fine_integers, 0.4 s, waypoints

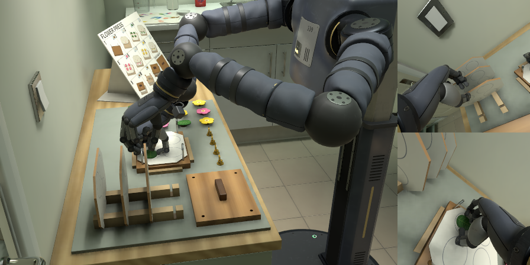R 576 34 30, 0 0 -100, 100 -7 0, 20, tips 17 22 107, 17 70 108, 6 43 69, -10 41 61, -21 40 55. L 591 253 182, 0 0 -100, -100 2 0, 15, tips 15 -32 125, 24 -61 125, 7 -62 126, -10 -40 66, -22 -39 60. Base. Camera 594 1087 635, -13 -88 -46, -99 17 -3
57573,3403,2953,-22996,-21396,10,2002,1670,2178,10679,1711,7023,10802,614,4337,6875,-971,4108,6105,-2128,4020,5531,59105,25268,18179,22013,-22383,-45,1506,1546,-3164,12461,2373,-6138,12495,662,-6201,12555,-1020,-3984,6607,-2155,-3876,5981,0,0,0

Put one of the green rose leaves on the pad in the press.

57572,3460,2946,-22992,-21403,4,2017,1666,2079,10632,1709,7075,10807,613,4338,6913,-981,4080,6114,-2096,4018,5528,59108,25269,18179,22008,-22376,-53,1504,1556,-3171,12462,2368,-6056,12493,634,-6201,12583,-1030,-4015,6548,-2129,-3872,5984,0,0,-1
